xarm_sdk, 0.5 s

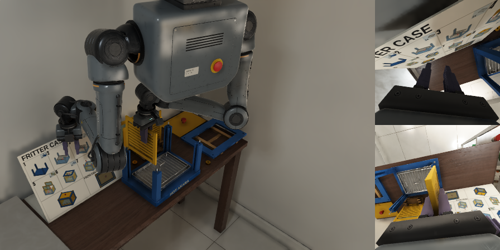R 149 56 325, 0 0 -100, -25 97 0, 12. L 310 310 249, 0 0 -100, -34 -94 0, 32. Base. Camera -856 624 1195, 65 -50 -57, -57 -82 7
right.set_servo_cartesian([149.4, 55.8, 325.3, -179.9, 0.0, -165.2])
right.set_gripper_position(107)
left.set_servo_cartesian([310.0, 310.0, 248.9, -179.9, 0.1, -20.0])
left.set_gripper_position(292)
base.move(0.0, 0.0, 0.0)

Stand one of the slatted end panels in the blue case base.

right.set_servo_cartesian([150.2, 54.4, 311.0, -180.0, -0.1, -165.4])
right.set_gripper_position(70)
left.set_servo_cartesian([310.0, 309.7, 248.9, -179.9, 0.1, -20.0])
